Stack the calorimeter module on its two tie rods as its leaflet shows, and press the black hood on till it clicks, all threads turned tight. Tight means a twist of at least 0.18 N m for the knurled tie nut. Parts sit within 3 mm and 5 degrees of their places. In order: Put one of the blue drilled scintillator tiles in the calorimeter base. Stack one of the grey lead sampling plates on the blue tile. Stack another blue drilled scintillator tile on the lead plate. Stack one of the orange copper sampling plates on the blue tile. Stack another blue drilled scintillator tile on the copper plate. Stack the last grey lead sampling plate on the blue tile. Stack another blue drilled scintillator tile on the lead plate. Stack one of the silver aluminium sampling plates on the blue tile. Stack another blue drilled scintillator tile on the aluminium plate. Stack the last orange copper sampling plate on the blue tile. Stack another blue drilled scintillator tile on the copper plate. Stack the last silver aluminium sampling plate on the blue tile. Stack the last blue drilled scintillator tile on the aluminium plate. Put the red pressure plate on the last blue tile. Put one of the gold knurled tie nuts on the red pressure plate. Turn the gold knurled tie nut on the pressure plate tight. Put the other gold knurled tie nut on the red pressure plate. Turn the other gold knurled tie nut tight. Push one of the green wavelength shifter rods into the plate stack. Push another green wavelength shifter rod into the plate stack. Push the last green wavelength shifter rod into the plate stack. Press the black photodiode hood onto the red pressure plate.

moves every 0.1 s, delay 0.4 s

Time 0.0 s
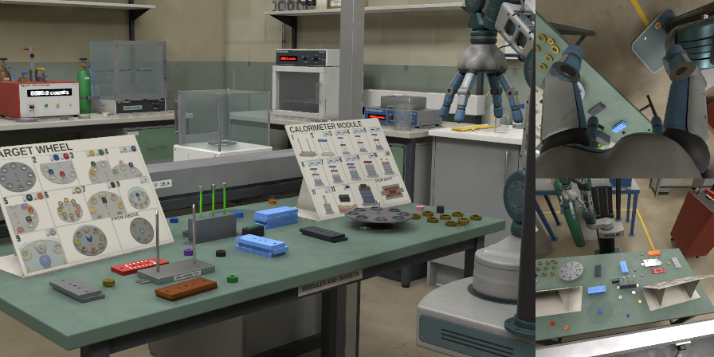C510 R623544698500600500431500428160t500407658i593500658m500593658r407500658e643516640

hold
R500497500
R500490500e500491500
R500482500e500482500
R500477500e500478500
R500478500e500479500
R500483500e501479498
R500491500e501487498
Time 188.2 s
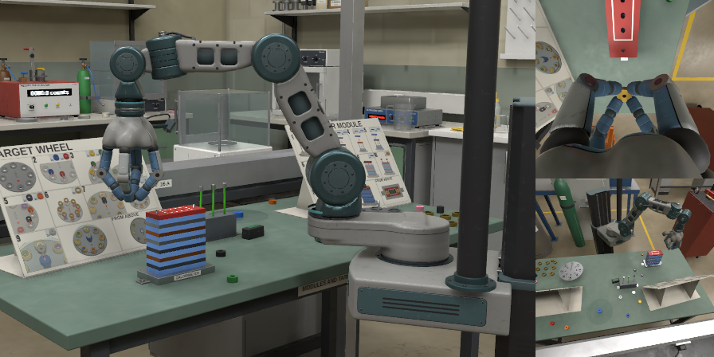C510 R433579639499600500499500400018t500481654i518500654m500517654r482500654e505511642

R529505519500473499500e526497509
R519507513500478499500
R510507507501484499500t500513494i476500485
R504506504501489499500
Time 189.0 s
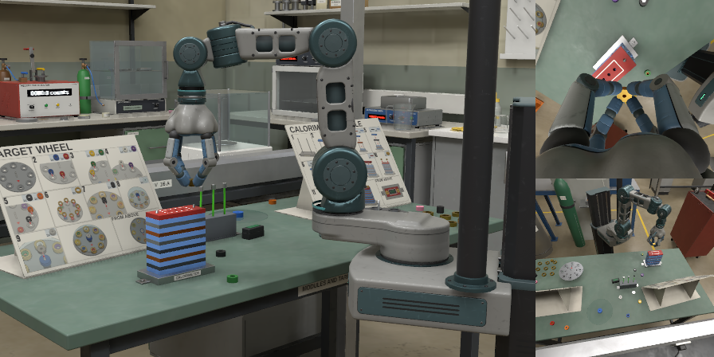C510 R460576655500600500572500430018t500481654i518500654m500517654r482500654e532504652

R499504509
R498509518
R498516524
R498520524
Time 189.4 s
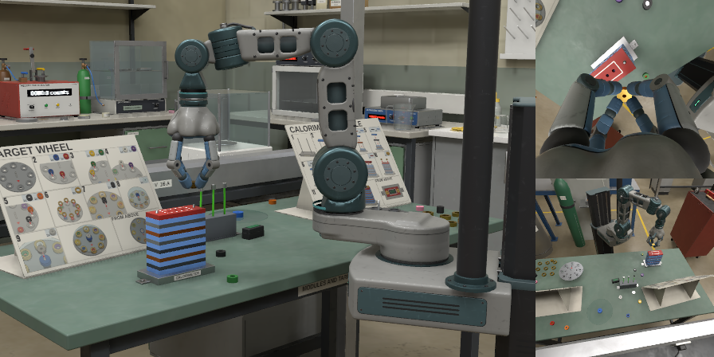C510 R461577655500600500575500434018t500481654i518500654m500517654r482500654e533504653

R499517516
R500513507
R500510501
R500508500
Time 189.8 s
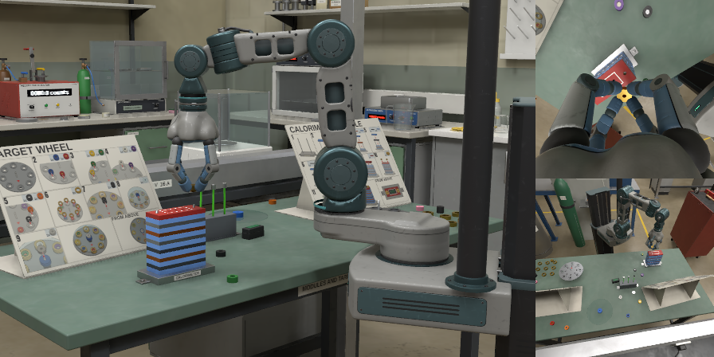C510 R460580661500600500575500434018t500481654i518500654m500517654r482500654e531505655

R500505500500501500500
R500502500500506500500
R500501501500524500500
R500499501500543500500
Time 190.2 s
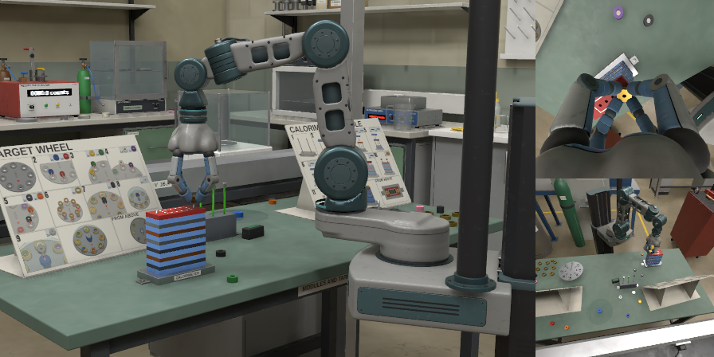C510 R460587665500600500575500434018t500481654i518500654m500517654r482500654e530505656

R500500501500552500500
R500500501500554500500
R501499500500554500500
R501500500500554499500
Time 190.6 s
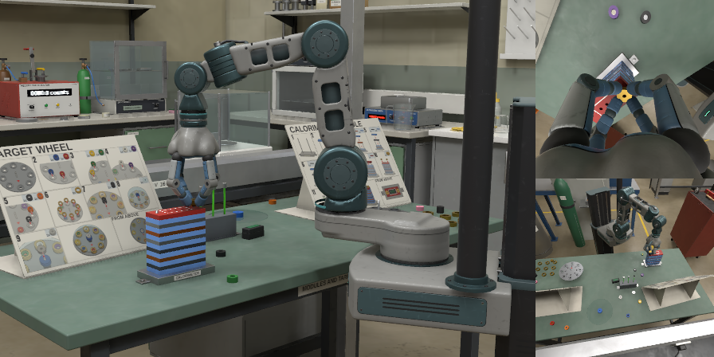C510 R460588665500600500570500429018t500481654i518500654m500517654r482500654e529505656

R501500500500554499500
R501500500500554500500
R501500500500553500500
R501499500500553500500
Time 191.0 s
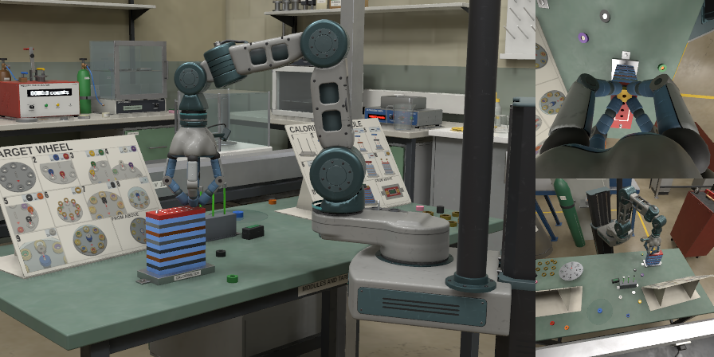C510 R460588665499600500503500400018t500481654i518500654m500517654r482500654e529505652

R500499500500553499500
R500500500499553500500
R500500500500553500500
R500499500500553500500
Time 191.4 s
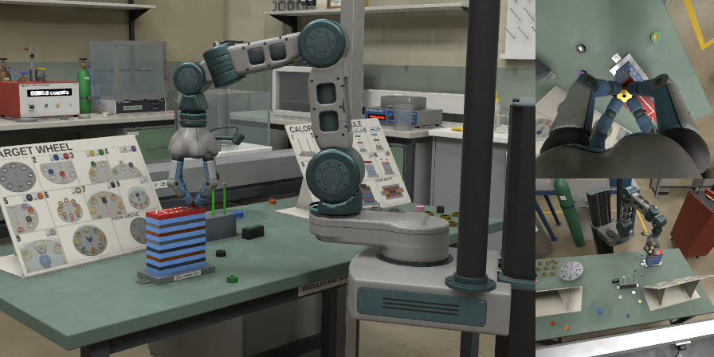C510 R460588665499600500425500434018t500481654i518500654m500517654r482500654e528505648

R500499500500553500500
R500499500500553500500
R500499499500553500500
R500500500500553500500
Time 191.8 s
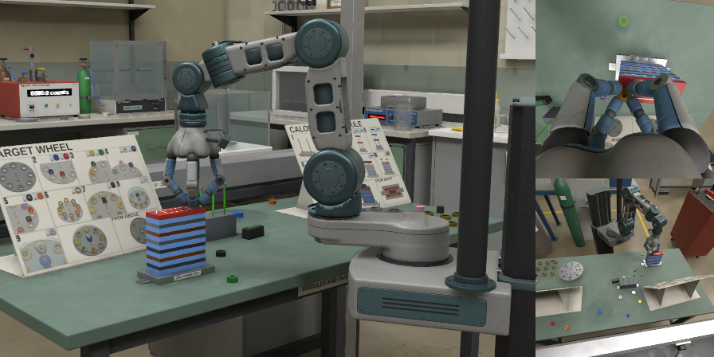C510 R460588665500600500400500497018t500481654i518500654m500517654r482500654e526505644

R500500500500553501500m500476485r524501485
R500499500500553501500
R499499500500553500500
R499499500500553500500
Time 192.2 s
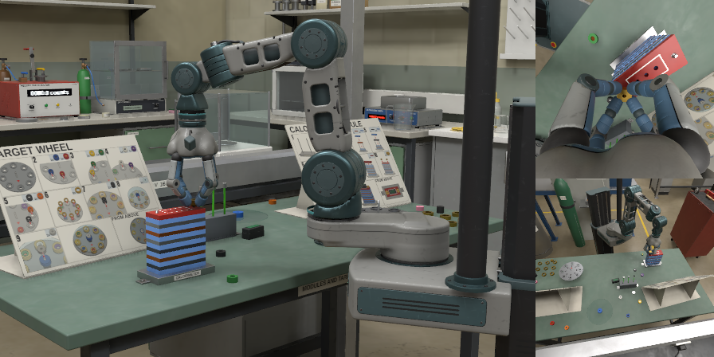C510 R460588665500600500427500569018t500481654i518500654m500517654r482500654e525505641

R499499500501553500500
R499499500501553500500
R499499500500553500500
R499499501500553501500
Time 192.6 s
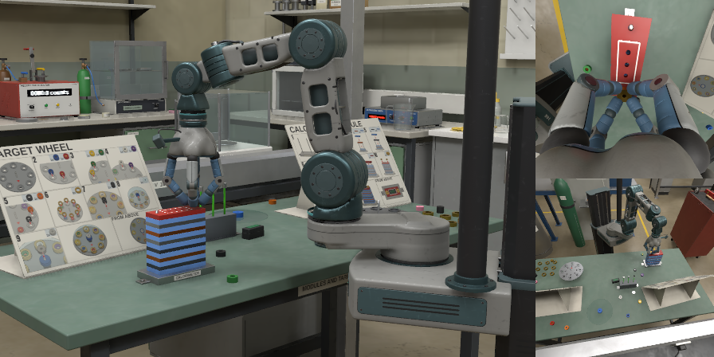C510 R460588665500600500497500600018t500481654i518500654m500517654r482500654e524505638

R499499501501553501500
R499499501501553500500
R499499501500553500500
R500499501500550500500
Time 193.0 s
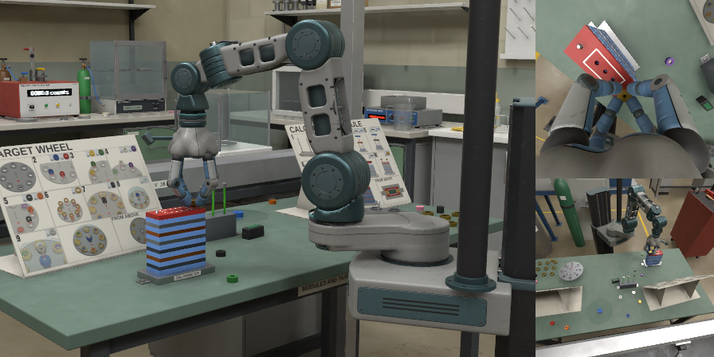C510 R460588665501600500575500566018t500481654i518500654m500517654r482500654e522505635

R500499501501532500500
hold
hold
hold
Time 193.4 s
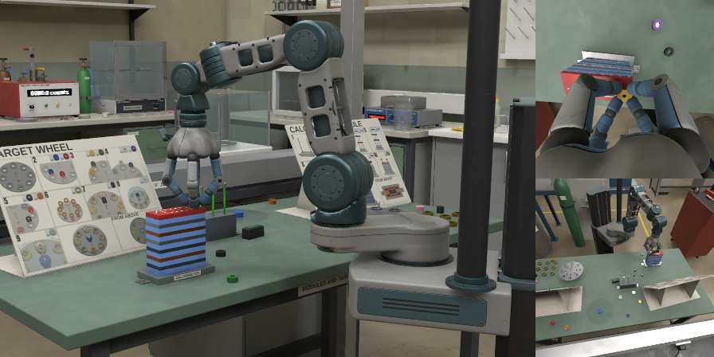C510 R460588665500600499600500493018t500481654i518500654m500517654r482500654e521506632

R499499501500498500500t500506497i488501493m500487493r513501493
R499499501500495500500t500499500i499500500m500499500r499500500
R500499501500485500500t500498500i502500500m500502500r498500500
R500499501500473500500
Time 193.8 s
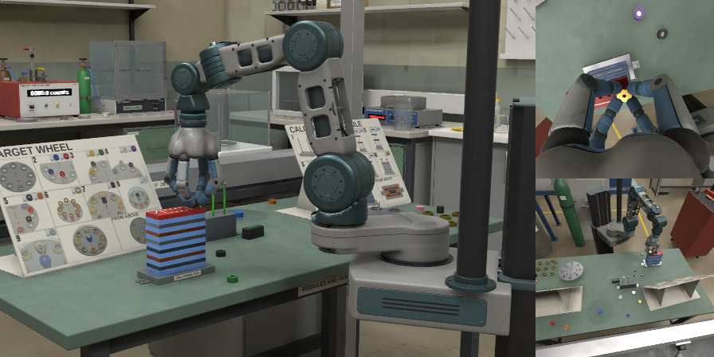C510 R460588665500600500594500466018t500481654i518500654m500517654r482500654e521506631

R499499500500460500500
R500499500500451500500
R500499500500446500500
R500499500499445500500m500498499
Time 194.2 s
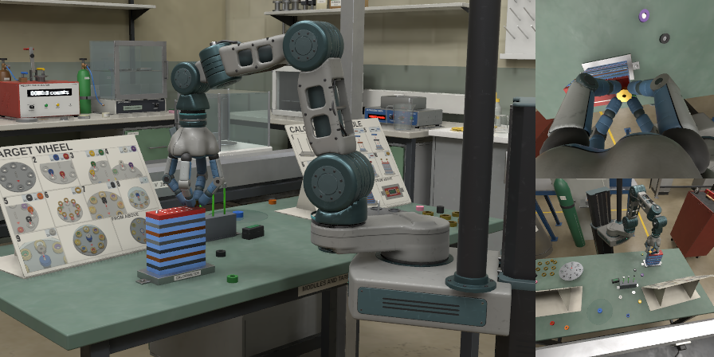C510 R460588665500600500598500480022t500479655i520500655m500520655r479500655e521506632

R500499500499445500500r502500499
R500499500500445500500
R500500500500445500500m500498499
R500500500500445500500e502500504
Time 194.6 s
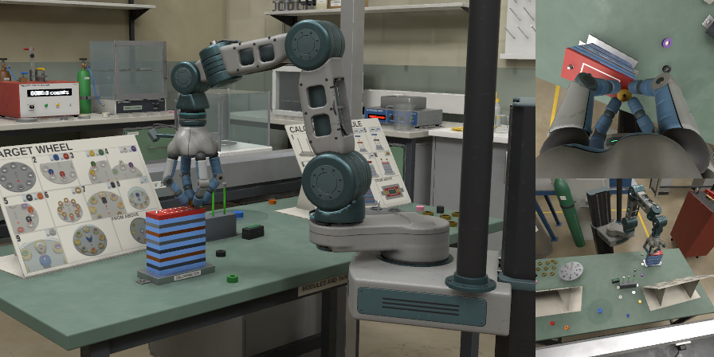C510 R460588665500600500587499550024t500478655i521500655m500521655r478500655e522506633

R500500500500446500500
R500500499500446500500t500501500
R500500500499445500500
R500500500499445499500
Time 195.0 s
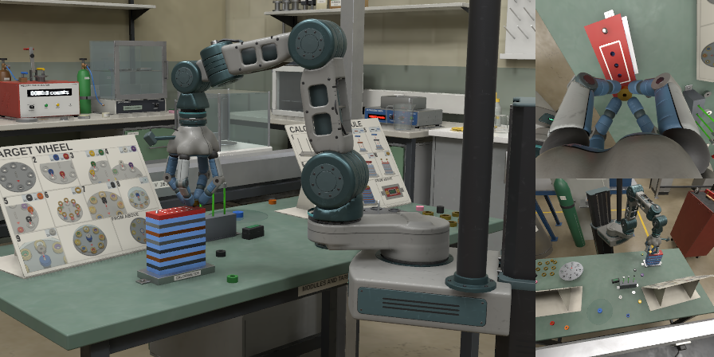C510 R460588665500600500523500597023t500478655i521500655m500520654r479500654e524505636

R500500500500445500500i498500500
R500500500500445500500i498500499m500498499
R500499500500445500500r501500500
R500500500500446500500
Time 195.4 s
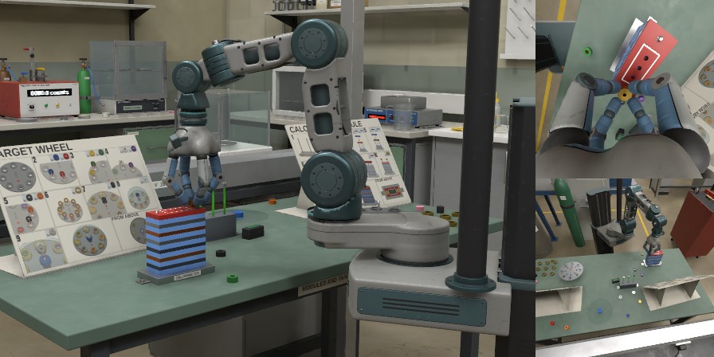C510 R460588665500600500446500584023t500479655i521500655m500520654r479500654e525505639

R500500500500446500500
R500500500500445500500t500501499m500497499
R500500500500445500500
R500499500500445500500
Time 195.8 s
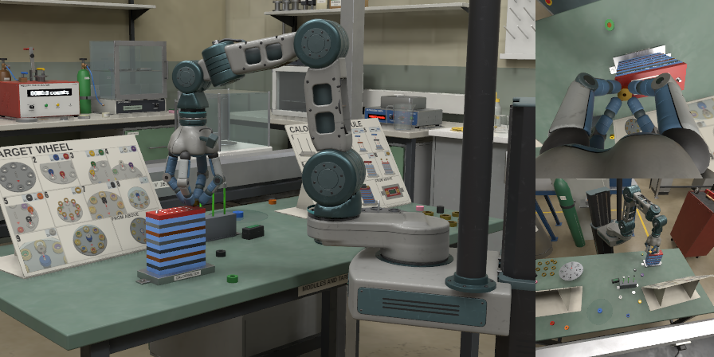C510 R460587665500600500404500528023t500478655i521500655m500520654r479500655e526505643

R500499500500446500500i498500499
R500500500500446500500
R500500501500445500500t500502499
R500500501500445500500t500502500
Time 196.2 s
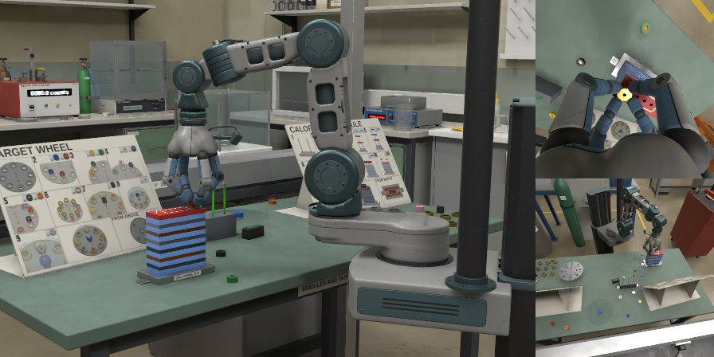C510 R460587665500600500419500442022t500479654i521500654m500520654r479500655e527505647

R500501501500445500500i497500499r502500499
R500501500500445500500
R500501500500446500500
R500501501500449500500
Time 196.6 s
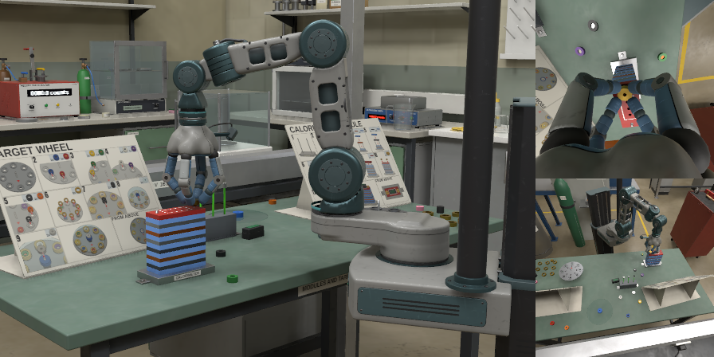C510 R460587665500600500486500401022t500479654i521500654m500520654r479500655e528505652

R500501501500468500500
R500501500500488500500
Rt500501499
Rm500497499
